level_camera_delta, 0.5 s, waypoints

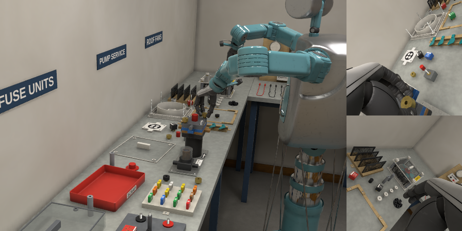R 317 429 2086, 0 100 0, 1 0 100, 96, tips 15 -12 123, 24 105 124, 6 106 125. L 153 519 1589, 0 100 0, 72 0 -69, 16, tips 15 -32 124, 24 -62 125, 7 -63 125. Base. Camera 699, 1 32 95, 100 -4 0

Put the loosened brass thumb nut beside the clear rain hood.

R499499501500499500500i499500500m500500500 L499500501500373500486t502491497i498507498m500507497 B500500500
